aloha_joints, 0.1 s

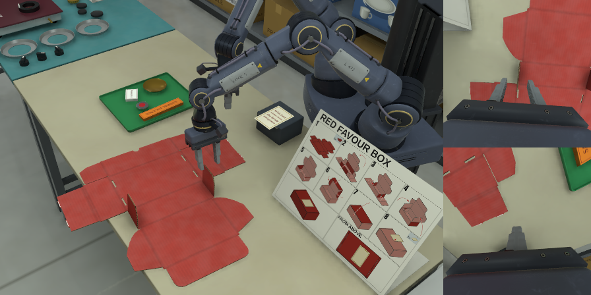R joints -1 38 11 106 -38 47 43, 448 -150 113, 0 0 -100, -8 -100 0, 0. L joints -33 66 -35 66 4 63 116, 578 94 105, -4 17 -98, 97 24 0, 44. Torso joints 588. Base. Camera 833 1059 1052, -22 -71 -67, -96 28 1
[-0.576, 1.151, -0.610, 1.153, 0.064, 1.102, 2.033, 0.40, -0.012, 0.661, 0.196, 1.852, -0.660, 0.822, 0.752, 0.00, 0.588, 0.000, 0.000, 0.000]

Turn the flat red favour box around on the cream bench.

[-0.566, 1.175, -0.606, 1.153, 0.069, 1.077, 2.035, 0.40, -0.011, 0.662, 0.196, 1.851, -0.660, 0.823, 0.751, 0.00, 0.588, 0.000, 0.000, 0.000]
